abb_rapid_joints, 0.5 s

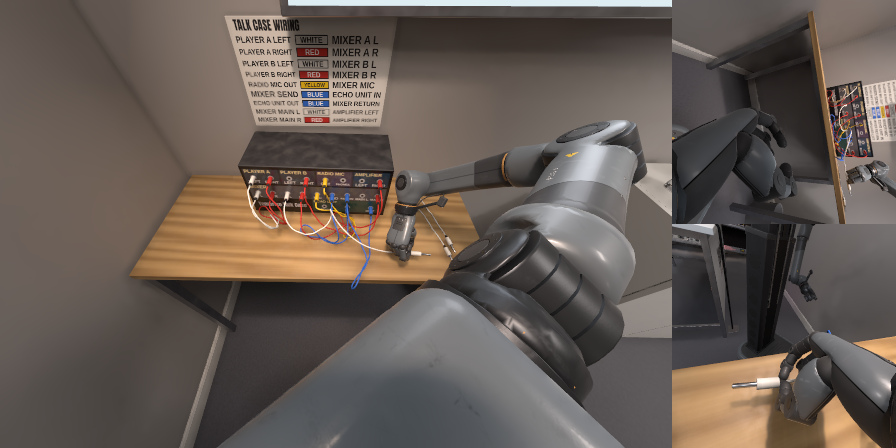R joints 20 94 -66 89 -56 74 66, 273 -431 833, -33 -17 -93, -27 96 -8, 0, tips 17 35 107, 24 51 109, 6 44 65, -13 40 58. L joints -49 35 -40 77 -9 63 118, 84 144 738, 21 -96 20, -87 -9 49, 12, tips 17 -26 108, 26 -66 109, 6 -44 75, -13 -40 67. Torso joints 697. Base. Head -35 52. Camera 111 -44 1444, 50 -35 -79, -58 -82 0
T_ROB_R: MoveAbsJ [19.9,93.5,-65.6,88.5,-56.1,74.5,65.8], vmax, fine, tool0;
T_ROB_R: g_MoveTo 0.0;
T_ROB_R: Set_thumb [16.6,35.3,107.0];
T_ROB_R: Set_index [24.3,51.0,108.9];
T_ROB_R: Set_middle [5.6,44.2,64.8];
T_ROB_R: Set_ring [-13.3,40.3,58.1];
T_ROB_L: MoveAbsJ [-48.5,34.6,-40.2,77.1,-8.7,63.1,117.7], vmax, fine, tool0;
T_ROB_L: g_MoveTo 12.1;
T_ROB_L: Set_thumb [17.4,-26.2,107.6];
T_ROB_L: Set_index [25.7,-66.0,108.7];
T_ROB_L: Set_middle [5.6,-43.7,75.0];
T_ROB_L: Set_ring [-13.1,-40.4,66.7];
Set_torso [696.7];
Set_base [0.0,0.0,0.0];
Set_head [-35.3,52.1];

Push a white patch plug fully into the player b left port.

T_ROB_R: MoveAbsJ [26.7,107.3,-58.7,103.6,-60.4,89.6,61.3], vmax, fine, tool0;
T_ROB_R: Set_thumb [18.3,45.5,103.0];
T_ROB_R: Set_index [23.3,40.9,102.8];
T_ROB_R: Set_middle [5.6,45.2,63.8];
T_ROB_R: Set_ring [-13.4,42.2,56.4];
T_ROB_L: g_MoveTo 12.4;
T_ROB_L: Set_thumb [17.4,-26.0,107.2];
T_ROB_L: Set_index [26.2,-66.8,108.7];
T_ROB_L: Set_ring [-13.1,-40.4,66.6];
Set_base [-0.1,0.0,0.0];
